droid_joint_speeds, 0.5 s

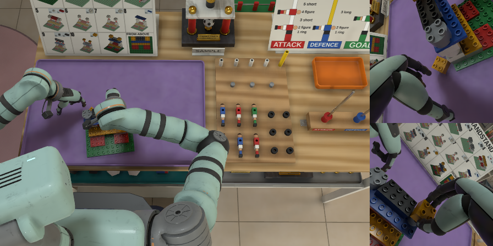R joints 53 27 -52 117 65 -121 107, 443 -18 937, 0 1 -100, 99 15 0, 26, tips 13 20 104, 20 58 105, 6 59 105. L joints 45 40 -40 100 90 -100 22, 464 143 869, -15 26 -95, -48 82 30, 49, tips 13 3 105, 13 -82 105, 5 -36 62. Torso joints 271. Base. Camera 19 -237 1949, 35 0 -94, 1 -100 0

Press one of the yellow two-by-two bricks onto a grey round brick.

[-0.01, 0.00, -0.01, -0.02, -0.04, 0.04, -0.02, 0.87, 0.006, 0.031, -0.015, -0.002, -0.014, -0.004, -0.001, -0.014, -0.006, 0.00, 0.00, 0.00, 0.00, 0.00, 0.00, 0.00, 0.39, 0.000, 0.000, 0.000, 0.000, 0.000, 0.000, 0.000, 0.000, 0.000, 0.000, 0.000, 0.000, 0.000]
